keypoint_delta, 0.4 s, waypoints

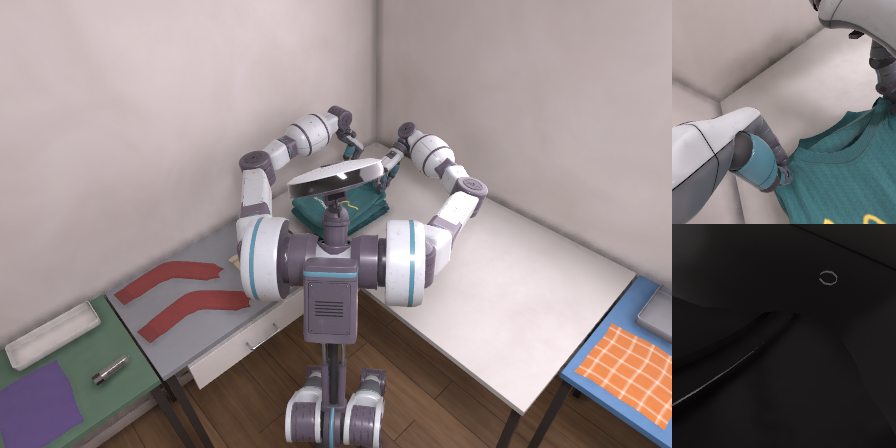R 131 1175 1534, -27 93 -26, -69 -37 -62, 0, tips 19 45 153, 28 63 155, 6 63 155. L -6 1177 1697, -29 92 -27, -68 -39 -62, 0, tips 19 -44 154, 25 -64 155, 7 -63 155. Base. Camera 1292, -3 66 75, 100 5 0

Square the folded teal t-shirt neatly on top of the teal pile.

R516503513484493486485490487t506527490i501481492m501492496 L518505515482488487481491486t505470489i504520492m500510495
